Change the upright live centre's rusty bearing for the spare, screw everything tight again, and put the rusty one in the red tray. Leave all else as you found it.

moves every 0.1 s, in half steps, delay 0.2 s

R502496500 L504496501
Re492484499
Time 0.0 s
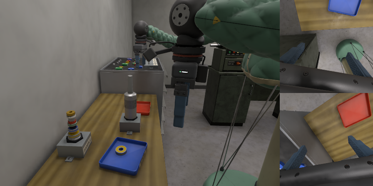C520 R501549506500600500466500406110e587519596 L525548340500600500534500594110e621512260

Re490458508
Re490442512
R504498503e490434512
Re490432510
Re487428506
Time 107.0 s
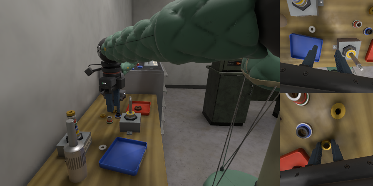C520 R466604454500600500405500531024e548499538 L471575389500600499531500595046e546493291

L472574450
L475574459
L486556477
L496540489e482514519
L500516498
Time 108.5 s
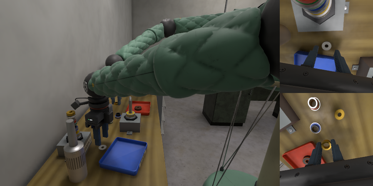C520 R471583447500600500405500531024e548487540 L464595378499600499531501595042e547498291

R542420436
R542420432
R544432433
R550452425
R549478427
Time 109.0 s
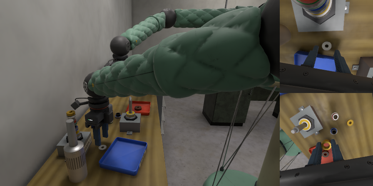C520 R482564428500600500405500531024e546474534 L464595378499600499531501595042e547497291

R541500440
R527510460
R513508482
hold
R504496503
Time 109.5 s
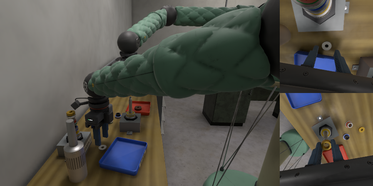C520 R489564417500600500405500531024e545474526 L464596378499600500531501595042e547497291

hold
hold
hold
hold
hold
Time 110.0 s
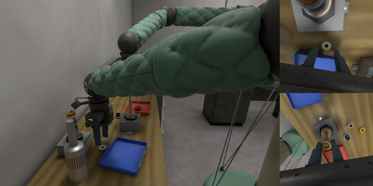C520 R489564417500600500405500531024e545474526 L464595378499600499531501595042e547497291

R504496501
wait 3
R504500503
R506506503
R506520503
R504534503
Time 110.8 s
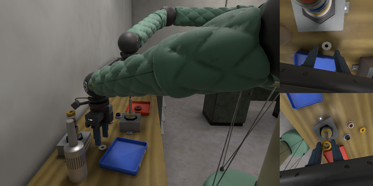C520 R489566417500600500405500531024e545474526 L464595378499600499531501595042e547497291

R502550500
R502562500
R504568501
R504558501
R502540500
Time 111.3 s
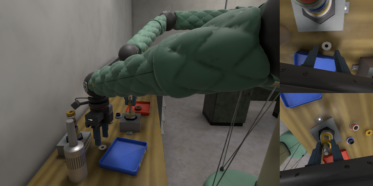C520 R489579417500600500405500531024e544483524 L464596378499600499531501595042e547497291

R502520500
R504506503
hold
hold
R502500500500500500514
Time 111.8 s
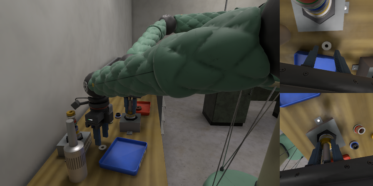C520 R489586417500600500405500531024e544486523 L464595378499600499531501595042e547497291

hold
R504498503
hold
R502498502
hold
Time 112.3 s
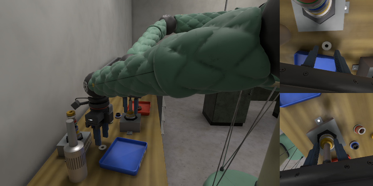C520 R489586417500600500405500531038e544486523 L464596378499600499531501595042e547497291

R502494502
R502472502
R502444500
R504414501
R502400502
R498416510e500460498
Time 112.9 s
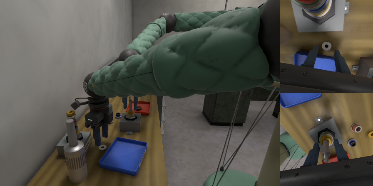C520 R489576417500600500405500531038e544481525 L464596378499600499531501595042e547497291

R488444520500500500504e502478502
R470474543
R454502565500500500507
R449532572
R451558571
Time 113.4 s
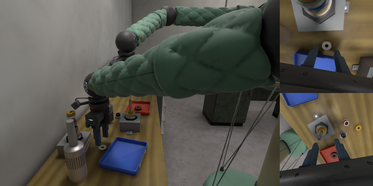C520 R481565427500600500405500531045e546474531 L464595378499600499531501595042e547498291

R457576561
R465582549
R480590533 L504496501
R491586519
R499564506
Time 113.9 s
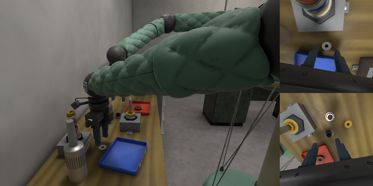C520 R472587440500600500405500531045e546487535 L464595378499600499531501595042e547497291

R502544502
R502520500
hold
hold
R504496501
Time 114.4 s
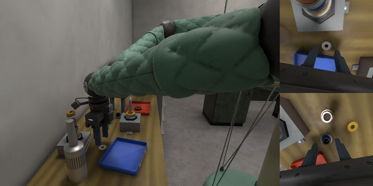C520 R471595440500600500405500531045e546494533 L464595378499600499531501595042e547497291

R504500501
R504514501
R502530500
R502536500
R504530503
R504518503
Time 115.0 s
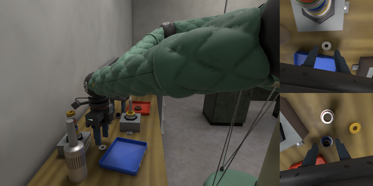C520 R471602440500600500405500531045e547497532 L464595378499600499531501595042e547498291

R502506502
R502500500
hold
R504498501500500500460
R504498503500500500460
R502496502500500500460
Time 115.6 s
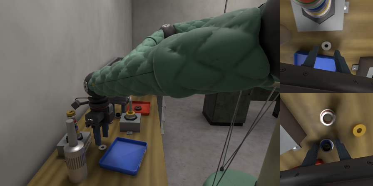C520 R472604440500600500405500531045e547499531 L464595378499600499531501595042e547497291

R502496502500500500490
R502496500500500500490
R504496501500500500490
hold
hold
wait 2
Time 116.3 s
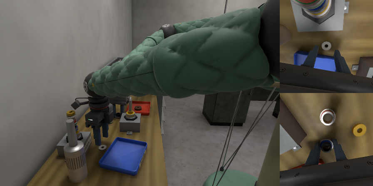C520 R472604440500600500405500531033e547499531 L464595378499600499531501595042e547497291

hold
R502472500
R502444500
R502414502e494456497
R504396501e496450501
R505384495e498446502
R512390490500500500500
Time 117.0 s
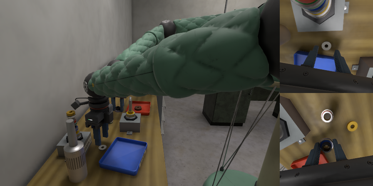C520 R472586440500600500405500531033e546489534 L464595378499600499531501595042e547497291

R520396477
R531404463
R548430444
R559456429
R559482427
